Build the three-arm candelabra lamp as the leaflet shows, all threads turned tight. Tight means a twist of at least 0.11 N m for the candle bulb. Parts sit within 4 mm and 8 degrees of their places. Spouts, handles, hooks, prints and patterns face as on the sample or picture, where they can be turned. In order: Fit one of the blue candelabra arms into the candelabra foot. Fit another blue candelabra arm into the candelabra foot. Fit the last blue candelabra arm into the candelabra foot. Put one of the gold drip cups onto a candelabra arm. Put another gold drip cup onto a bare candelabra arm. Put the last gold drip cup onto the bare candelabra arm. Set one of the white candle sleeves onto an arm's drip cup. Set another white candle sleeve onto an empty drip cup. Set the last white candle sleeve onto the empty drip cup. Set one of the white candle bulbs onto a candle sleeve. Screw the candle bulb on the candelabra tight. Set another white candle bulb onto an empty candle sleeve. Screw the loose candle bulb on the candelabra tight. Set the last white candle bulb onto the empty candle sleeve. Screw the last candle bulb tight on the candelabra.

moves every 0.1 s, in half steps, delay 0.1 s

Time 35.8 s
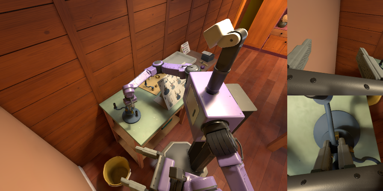C546 R467717414500600500414500449017e525659474 L484614279407507536536513592094e593668239

hold
hold
hold
hold
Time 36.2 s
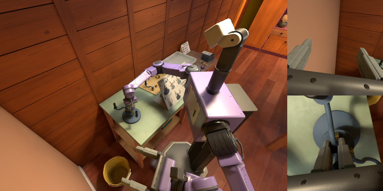C546 R467718414500600500414500449017e525659474 L484615278407507536536513592094e593668239

R502522501
R502528501
R502538501
R500542500e502526494
R500544500
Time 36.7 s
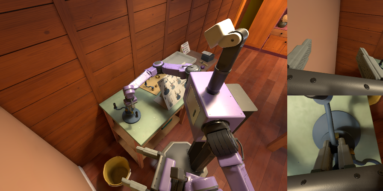C546 R467721414500600500414500449017e525661474 L484615278407507536536513592094e593668239

R500542500
R502534501
hold
R502522501
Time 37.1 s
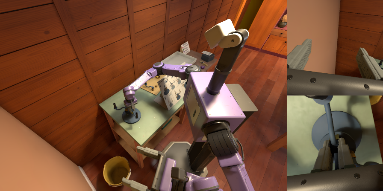C546 R467722414500600500414500449017e525662474 L485614278407507536536513592094e593668239

R502514501
R502506501
R502498501
hold
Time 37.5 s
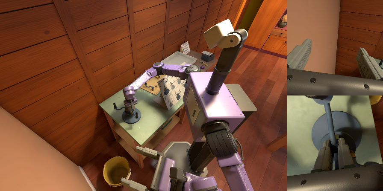C546 R467722414500600500414500449017e525662474 L484615278407507535536513592094e593669239

hold
hold
R500498500500500497517
hold
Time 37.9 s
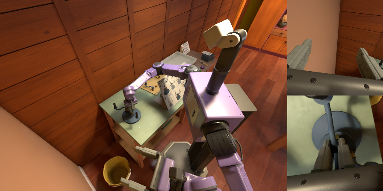C546 R467722414501600500414500449033e525662474 L484615278407507535536513592094e593668239

R500498500
R500500500500500500500
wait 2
R502494501
R502484501
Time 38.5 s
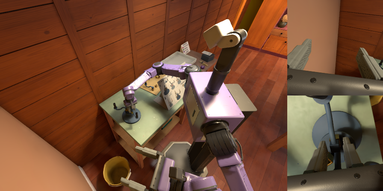C546 R467722414501600500414501449034e525662474 L484615279407507536536513592094e593668239

R502464501500498500500
R500444503500496500500
R506420512500494500500
R513408523500492500500
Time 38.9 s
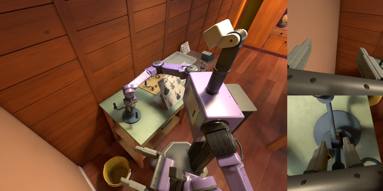C546 R468713414501600500415501447034e525657476 L484615279407507536536513592094e593668239

R526410544500490500500e529458541
R537424565498490499500e547466553
R548450587498490499500e569474565
R556474600498490499500e585482567
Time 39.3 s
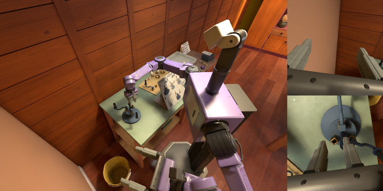C546 R472699423501600499418500442034e533650484 L484615278407507536536513592094e593668239

R561498607501488498500
R563512611501488498500
R563522611500488497500
R563526611498490499500
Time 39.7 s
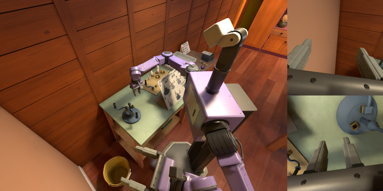C546 R483699442501600499423500437034e551647496 L484615279407507536536513592094e593668239

R564526609498490499500
R563526611501490498500
R563526611501488498500
R561528610501488498500
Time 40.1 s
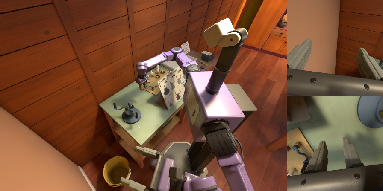C546 R494703462501600498427500432034e571644501 L484615279407507536536513592094e593668239

R561530607500490500500
R559532606500490500500
R559542603500490500500
R555552598500488500500
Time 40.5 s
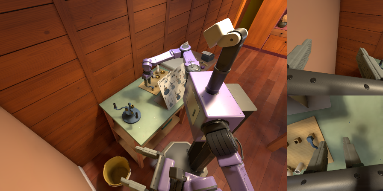C546 R505709481501600498432499427034e587640501 L484615279407507536536513592094e593668239

R548568587500488500500
R540580572500490500500
R529586551501492498500
R518580532500492500500
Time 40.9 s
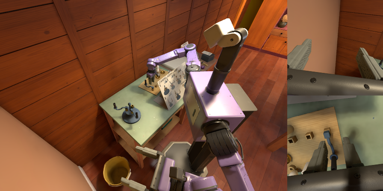C546 R514722497501600498437499422034e592639500 L484615279407507536536513592094e593668239

R509558517500494500500
R504536508500496500500
R502518501
hold
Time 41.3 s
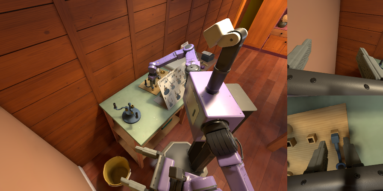C546 R516732500502600497440499420034e590640501 L484615279407507536536513592094e593668239

hold
hold
R500508500
R500518500
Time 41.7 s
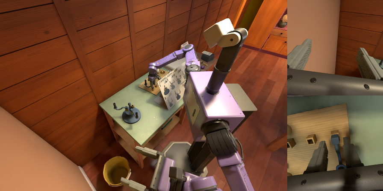C546 R516733500502600498440499420034e590641501 L484615279407507536536513592094e593668239

R498534499
R498542499
R498538499
R500526500
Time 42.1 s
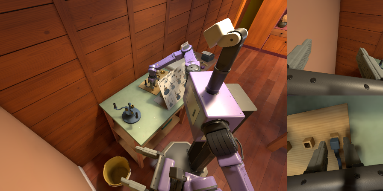C546 R515739500502600498440499420034e587642501 L484615279407507536536513592094e593668239

R501512498502500501500
R501504498
hold
hold
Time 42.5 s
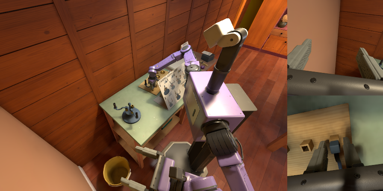C546 R516741499502600498440500420034e586642501 L484615279407507536536513592094e593668239

hold
R500500500500500500466
hold
hold
hold
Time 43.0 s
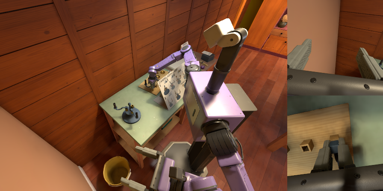C546 R516741500502600498440500420017e586642501 L484615279407507536536513592094e593668239

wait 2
R500494500502500501500
R500490500503500502500
R500476500
R500466500503500502500
R500460500
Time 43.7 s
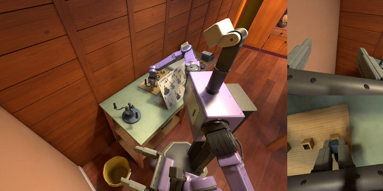C546 R516738500500600500440500420017e589641501 L484615279407507536536513592094e593668239

R500466500
R500478500
hold
hold
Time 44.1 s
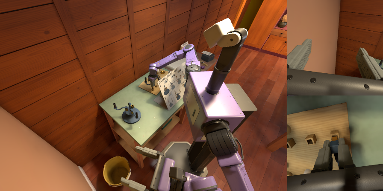C546 R516733499500600500440500420017e591641501 L484615279407507536536513592094e593668239

hold
R498494499500502500500
R495484496500504500500
R485472490500510500500
R471462482500518500500
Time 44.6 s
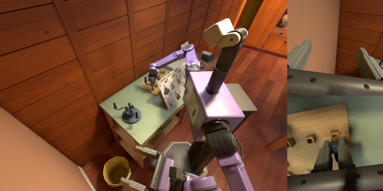C546 R515731499500600500439500421017e591640501 L484615279407507536536513592094e593668239

R451456469500530500500
R435456456500538500500
R423460446500544500500
R420468439500546500500
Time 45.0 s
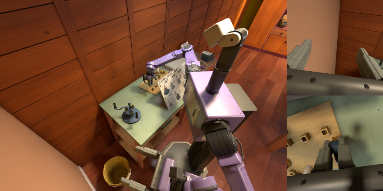C546 R506724493500600500425500434017e583642502 L484615279407507535536513592094e593668239

R420472434500546500500
R422474428499546502500e423520495
R427474424499546502500e425520489
R431476420499546502500e424520486
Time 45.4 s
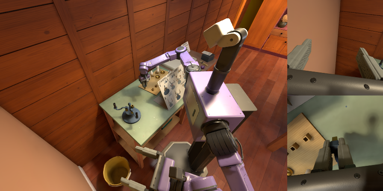C546 R491719481500600500409500459017e569646501 L484615279407507535536513592094e593669239

R436476416500546500500e424518483
R439476413500546500500
R447476409500546500500
R451476407500546503500
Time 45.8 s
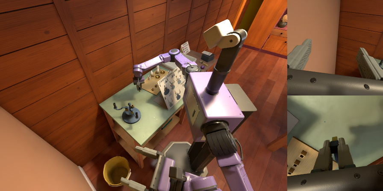C546 R480714466501600500401501487017e555649497 L484615279407507535536513592094e593669239

R456478404500546503500
R460480402500548500500
R466482399500548500500
R473488399500546500500e437518457
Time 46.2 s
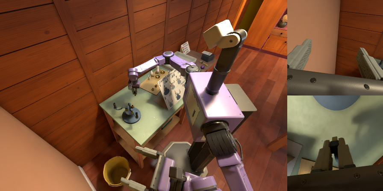C546 R472710448500600500401500516017e542650491 L484615279407507535536513592094e593669239

R478498406499542502500
R485508416499540502500
R488512437499532502500
R492512458500522500500
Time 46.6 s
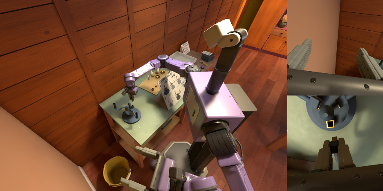C546 R468710432500600500409500542017e533654484 L484615278407507535536513592094e593668239

R496510479500512500500
hold
hold
hold
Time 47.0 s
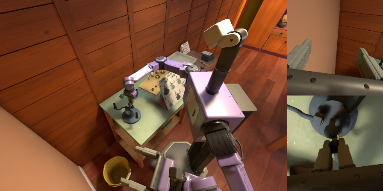C546 R467712428500600500413500549017e531654482 L484615279407507536536513592094e593668239

R500502500
R500506497
R500512497500498500500
R501518498
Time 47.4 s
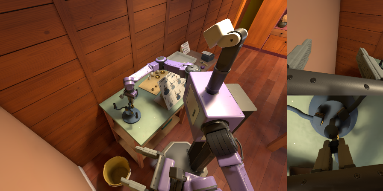C546 R467713427500600500413500549017e531655482 L484615279407507536536513592094e593668239

R500522500
R500524500
R500524500
R500522500
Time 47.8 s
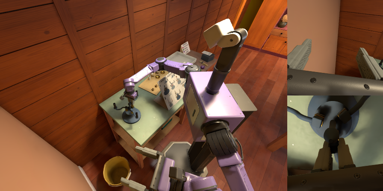C546 R467717427500600500412500548017e531656482 L484615279407507536536513592094e593668239

R500518500
R500522500
hold
hold
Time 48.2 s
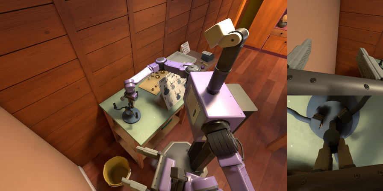C546 R467718427499600500412499548017e531657482 L484614278407507536536513592094e593668239

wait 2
R500524500
R500530500
R500538500
R500546500
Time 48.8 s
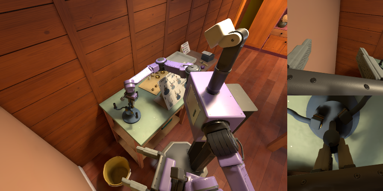C546 R467719427499600500412499548017e531657481 L485614278407507536536513592094e593668239

R500550500
R500548500
R500538500
hold
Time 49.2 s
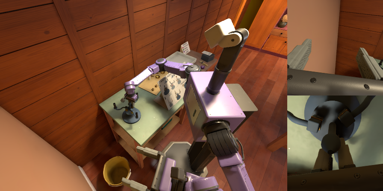C546 R467722427499600500412499548017e531658481 L485614278407507536536513592094e593668239

R500524500
R500514500
R500506500
R500498500
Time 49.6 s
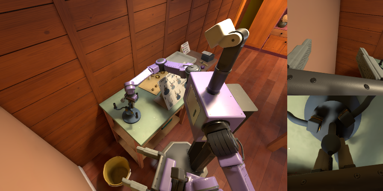C546 R467722427499600500412499548017e531658481 L484615278407507536536513592094e593668239

hold
R500496500
hold
hold
R500496500500500500517
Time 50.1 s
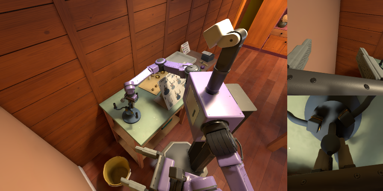C546 R467722427500600500412500548017e531658481 L484615279407507535536513592094e593668239

hold
hold
hold
R500502500
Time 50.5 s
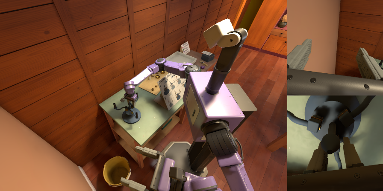C546 R467722427500600500412500548034e531658481 L484615279407507536536513592094e593668239

hold
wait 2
R500494500500500500532
R500484500500502500500
R502462501500506500500
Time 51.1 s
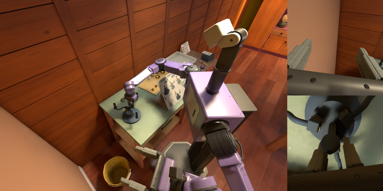C546 R467721427500600500412500548060e531657481 L484615279407507536536513592094e593668239

R503440505502514501500e504484508
R508416516502524504500
R515406530503532505500
R526412554503540505500
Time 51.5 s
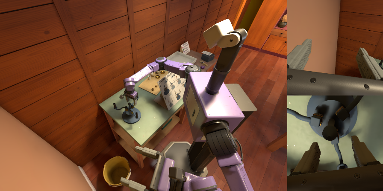C546 R468710429498600501418498557066e533653484 L484615278407507536536513592094e593668239

R539432577505544504500
R550464598505546504500
R557490612503546505500
R560514617503546505500
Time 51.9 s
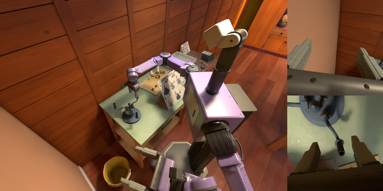C546 R475699443495600504436494577066e546648494 L484615278407507536536513592094e593668239

R562526618502546507500
R560532617502546507500
R560534617502546507500
R560536617504546508500
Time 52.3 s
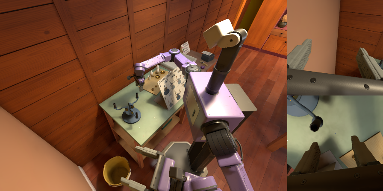C546 R486703464492599507461490592066e567645500 L484615279407507536536513592094e593668239

R560536617504546508500
R560536617503546510500
R560534617501544508500
R559534616500544510500e583472492
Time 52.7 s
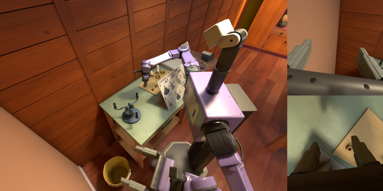C546 R497710486489599511490488599066e584641501 L484615279407507536536513592094e593668239

R559534616500544510500e570472489
R559534618501546511500
R560534617501546511500
R560534617500546513500
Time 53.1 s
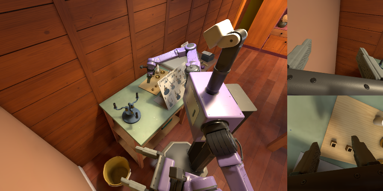C546 R508716507487598515519488597066e596637499 L484615279407507536536513592094e593668239

R560534617500544513500
R560536617500544513500
R559536616500544513500e521502493
R559540613497544513500
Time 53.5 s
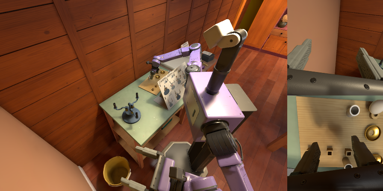C546 R518723528483597518546491588066e603637497 L484615279407507536536513592094e593668239

R555544610499544514500
R548548597499540514500
R541550581498534512500
R528542555498526509500
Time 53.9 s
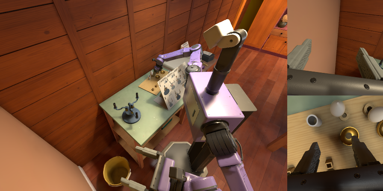C546 R528731547480596522569498573066e603640498 L484615279407507536536513592094e593668239

R517530534501518506500
R507516513
hold
R500500500
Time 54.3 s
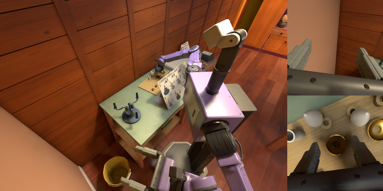C546 R531736554480595524576500565066e602642498 L484615279407507536536513592094e593668239

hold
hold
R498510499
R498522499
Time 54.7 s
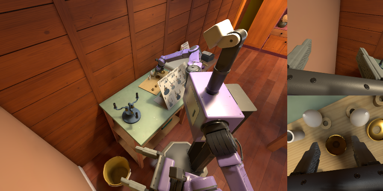C546 R531737554480595524576500565066e601642498 L484615279407507536536513592094e593668239

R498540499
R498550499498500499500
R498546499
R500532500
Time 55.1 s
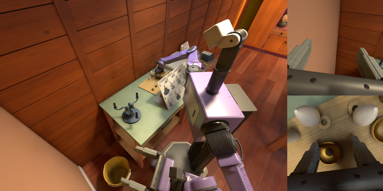C546 R531744553480595523576500565066e597644499 L484615279407507536536513592094e593668239

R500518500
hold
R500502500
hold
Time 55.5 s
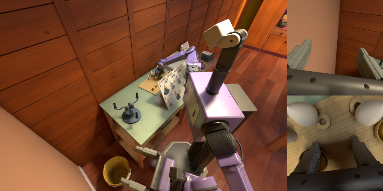C546 R531746553480595523576500565066e596645500 L484615278407507536536513592094e593668239

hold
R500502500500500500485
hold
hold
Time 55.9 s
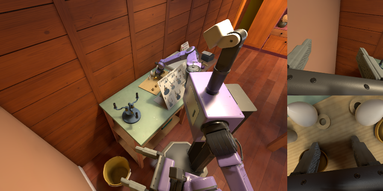C546 R531746553480595523576501565051e596645500 L484615278407507536536513592094e593668239

hold
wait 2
R500494500501500498496
R495486496501498498500
R485470483500496500496
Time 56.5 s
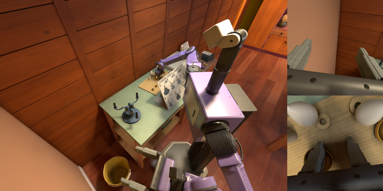C546 R531745553480595523576500566047e597645499 L484615279407507536536513592094e593668239

R475456465500492500500e517482495 Le500500500
R458446441500488500496
R440446422500482500500
R428450407500480500496
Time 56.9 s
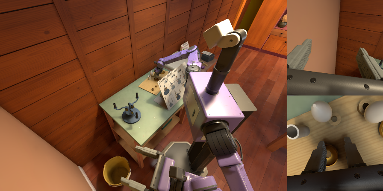C546 R525738546479595522572500570039e600642499 L484615279407507535536513592094e593668239

R423456401500480500500
R423462398498480499496
R421464397498480499500
R421466397498480499496
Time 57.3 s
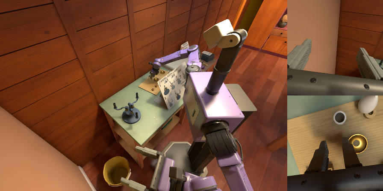C546 R512730528476595519562500578031e597641499 L484615279407507535536513592094e593668239

R420466395500480500500
R421466397500480500496
R421466397500480500500
R421466397500480500496
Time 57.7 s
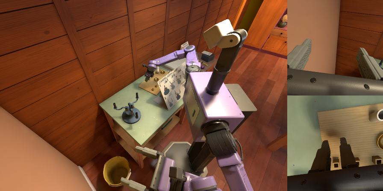C546 R497724509475595516552499585023e589643501 L484615279407507535536513592094e593668239

R420466395498480499500
R421466397498480499496
R422466395500480500500
R422466395500478500496
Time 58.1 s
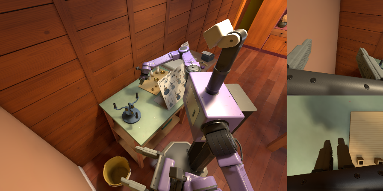C546 R483718490473596512541499591015e575645501 L484615279407507535536513592094e593668239

R422466395499478502500
R421466397499480502497
R421464397500480500500e404510473
R421464397500480500497
